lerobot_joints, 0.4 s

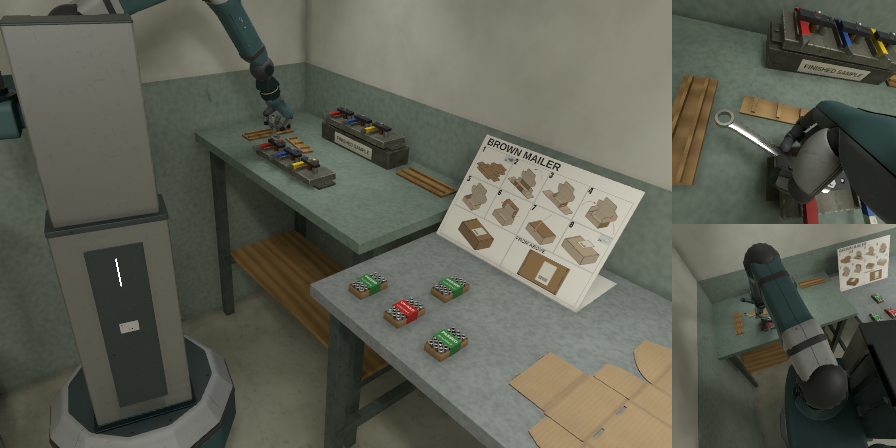R joints 69 62 86 11 45, 310 -553 924, 35 27 -90, -26 -89 -36, 1, tips 17 34 107, 19 56 109, 7 45 62. Torso joints 820. Base. Camera -1326 -35 1536, 79 -37 -50, -40 -91 4
{"j1.pos": 68.9, "j2.pos": 61.9, "j3.pos": 86.2, "j4.pos": 11.4, "j5.pos": 44.7, "grip.pos": 2, "thumb_x.pos": 16.9, "thumb_y.pos": 34.2, "thumb_z.pos": 106.8, "index_x.pos": 18.8, "index_y.pos": 56.2, "index_z.pos": 108.6, "middle_x.pos": 6.8, "middle_y.pos": 45.1, "middle_z.pos": 62.4, "t1.pos": 819.7, "forward.pos": 0.0, "left.pos": 0.0, "turn_left.pos": 0.0}

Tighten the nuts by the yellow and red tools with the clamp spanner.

{"j1.pos": 68.6, "j2.pos": 60.7, "j3.pos": 86.4, "j4.pos": 12.5, "j5.pos": 44.7, "grip.pos": 0, "thumb_x.pos": 18.0, "thumb_y.pos": 43.3, "thumb_z.pos": 100.7, "index_x.pos": 19.6, "index_y.pos": 50.8, "index_z.pos": 106.4, "middle_x.pos": 6.7, "middle_y.pos": 45.2, "middle_z.pos": 63.3, "t1.pos": 819.7, "forward.pos": 0.0, "left.pos": 0.0, "turn_left.pos": 0.0}
